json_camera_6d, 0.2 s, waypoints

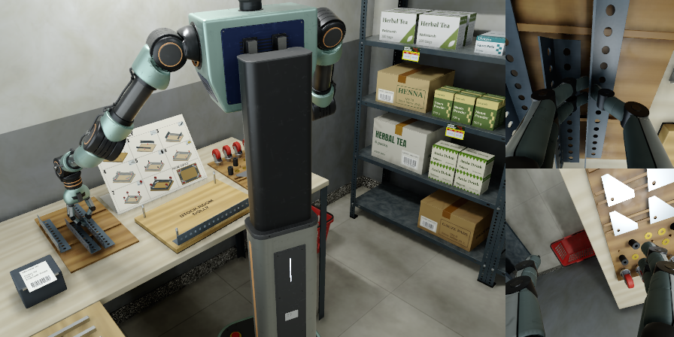R 148 -217 1869, 6 89 46, -94 21 -28, 126, tips 0 -75 146, 12 74 147, -12 74 147. L -620 192 1571, 6 89 46, 77 -33 55, 0, tips 0 7 145, 12 -7 146, -12 -6 146. Base. Camera 895, -6 -89 -46
{"right": {"position": [0.148, -0.217, 1.869], "rotation": [0.347, 0.411, -0.843, -0.936, 0.209, -0.283], "gripper": 0.126, "thumb": [0.000, -0.075, 0.146], "index": [0.012, 0.074, 0.147], "middle": [-0.012, 0.074, 0.147]}, "left": {"position": [-0.620, 0.192, 1.571], "rotation": [-0.637, -0.321, 0.701, 0.769, -0.335, 0.545], "gripper": 0.000, "thumb": [0.000, 0.007, 0.145], "index": [0.012, -0.007, 0.146], "middle": [-0.012, -0.006, 0.146]}, "base": [0.000, 0.000, 0.000]}

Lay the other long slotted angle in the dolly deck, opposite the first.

{"right": {"position": [0.148, -0.217, 1.868], "rotation": [0.347, 0.411, -0.843, -0.936, 0.209, -0.283], "gripper": 0.126, "thumb": [0.000, -0.075, 0.146], "index": [0.012, 0.074, 0.147], "middle": [-0.012, 0.074, 0.147]}, "left": {"position": [-0.617, 0.184, 1.563], "rotation": [-0.637, -0.321, 0.701, 0.769, -0.335, 0.545], "gripper": 0.000, "thumb": [0.000, -0.015, 0.132], "index": [0.012, 0.010, 0.137], "middle": [-0.012, 0.011, 0.137]}, "base": [0.000, 0.000, 0.000]}
